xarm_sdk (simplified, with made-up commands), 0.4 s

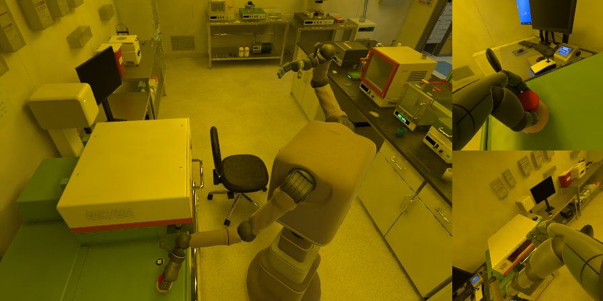R 293 -82 1712, -4 91 -42, 97 -7 -23, 83, tips 17 -11 104, 26 92 107, 7 92 107. L 339 763 1028, 35 32 -88, 68 -73 0, 27, tips 14 -20 105, 26 -63 107, 7 -63 107. Camera -179 980 2215, 47 -60 -65, -78 -63 1
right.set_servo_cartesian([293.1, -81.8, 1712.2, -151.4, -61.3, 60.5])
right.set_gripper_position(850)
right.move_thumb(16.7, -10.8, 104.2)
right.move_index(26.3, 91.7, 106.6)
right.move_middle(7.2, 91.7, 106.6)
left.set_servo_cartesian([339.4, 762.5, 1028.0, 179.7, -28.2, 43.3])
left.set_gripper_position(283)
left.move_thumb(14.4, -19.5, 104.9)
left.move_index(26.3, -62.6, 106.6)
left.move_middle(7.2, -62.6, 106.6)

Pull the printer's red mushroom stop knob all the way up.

right.set_servo_cartesian([291.7, -85.2, 1712.0, -151.4, -61.5, 60.5])
left.set_servo_cartesian([338.1, 761.2, 1035.2, 180.1, -29.0, 43.1])
left.set_gripper_position(327)
left.move_thumb(14.4, -16.1, 105.0)
left.move_index(26.3, -66.2, 106.8)
left.move_middle(7.2, -66.2, 106.7)
